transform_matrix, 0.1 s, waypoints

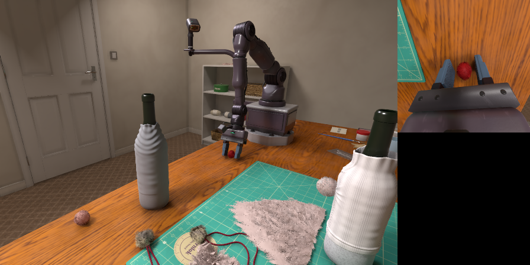R 345 -19 18, 34 5 -94, 14 -99 0, 44. Camera 1053 381 372, -74 -60 -31, -63 78 1
matrix: 0.930 0.143 0.339 0.345 0.134 -0.990 0.050 -0.019 0.342 -0.001 -0.940 0.018; gripper: 0.044

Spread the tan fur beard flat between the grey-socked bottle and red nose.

matrix: 0.929 0.148 0.340 0.345 0.138 -0.989 0.053 -0.019 0.344 -0.003 -0.939 0.022
